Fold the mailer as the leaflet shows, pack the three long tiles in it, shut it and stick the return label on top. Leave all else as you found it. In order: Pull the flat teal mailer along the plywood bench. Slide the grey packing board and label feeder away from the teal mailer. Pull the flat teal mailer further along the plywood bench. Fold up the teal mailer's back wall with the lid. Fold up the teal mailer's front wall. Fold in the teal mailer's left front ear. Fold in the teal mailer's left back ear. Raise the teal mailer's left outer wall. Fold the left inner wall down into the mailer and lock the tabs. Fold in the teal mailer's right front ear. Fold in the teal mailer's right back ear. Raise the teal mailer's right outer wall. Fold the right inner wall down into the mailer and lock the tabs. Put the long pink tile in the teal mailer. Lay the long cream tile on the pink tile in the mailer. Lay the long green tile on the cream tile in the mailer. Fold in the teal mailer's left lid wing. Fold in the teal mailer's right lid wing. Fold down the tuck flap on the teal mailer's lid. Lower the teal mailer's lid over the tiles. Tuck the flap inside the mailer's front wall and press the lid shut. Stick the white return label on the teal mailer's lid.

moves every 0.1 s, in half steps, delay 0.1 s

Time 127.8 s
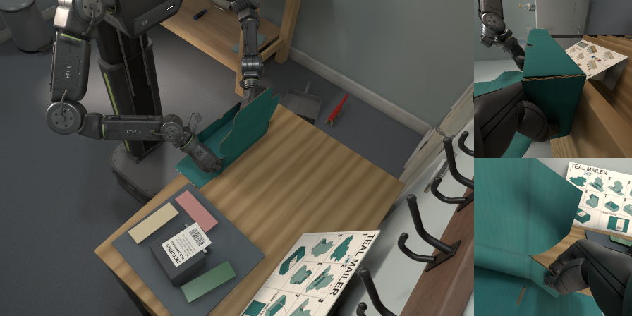C556 R497751415543586526561494421000t512534604i517546606m504545605r489541602l477540591e389706419 L530755464553565446562513577004t506470603i518454603m503452605r490450603l476449592e517708576

hold
Rt500511496i500491497m500499500 L506504497502502491500t505489497i500502499m500502499r500502499l500501500
R501502501t500503499i500498499m500499500r500499500 L510494493508504488500t501497500i500501500m500501500r500501500
R496502496t500499500i500501500m500501500r500501500l500501500 L510492493t500501500i500499500m500499500r500499500l500499500
R484500485t500499500i499501500m500502500r500502500l500502500 L508490494504504490500
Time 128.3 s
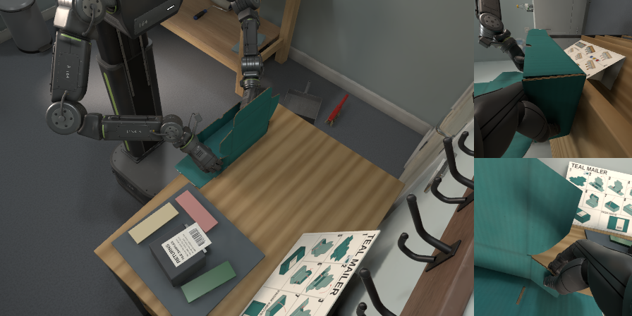C556 R497751415543586526561494421000t513534605i518547606m504545606r489541602l477540591e389706419 L531754464555565448563509577006t506472604i518454604m503452605r490450603l476449592e518707575

R456494462t500498500i499502500m500503500r500503500l500503500 L494470503507502490500i500499500m500499500r500498500l500498500
R426486448t499498500i500503500m500503500r500503500l500503500 L483444512514502485500i500501500r500500499l500499500
R404472468t499493500i500506500m500507500r500508500l499507500 L477424519519500482500t500504500i500497500m500496500r500496500l500496500
R394460506t500489500i500511500m500511500r500512500l499514501e406432484 L474420519522500482500t501503500i500496500l500496500
